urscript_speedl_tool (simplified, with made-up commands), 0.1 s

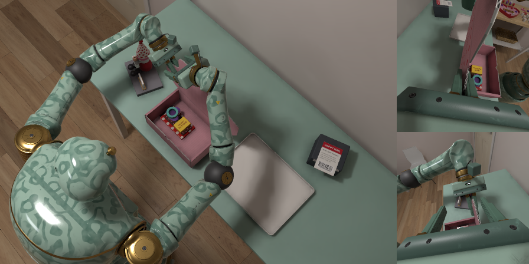R -60 1122 698, -55 58 61, 75 1 66, 80. L -60 1241 736, 53 64 -56, -73 0 -69, 6. Base. Camera 1439, 1 93 38, 100 -1 0

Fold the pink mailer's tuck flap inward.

right: speedl(in_tool([-0.008, -0.107, 0.006, 0.00, 0.00, 0.00]), a=5)
right: rq_move(70)
left: speedl(in_tool([0.000, 0.000, 0.000, 0.00, 0.00, 0.00]), a=5)
left: rq_move(236)
set_base([0.000, 0.000, 0.00])
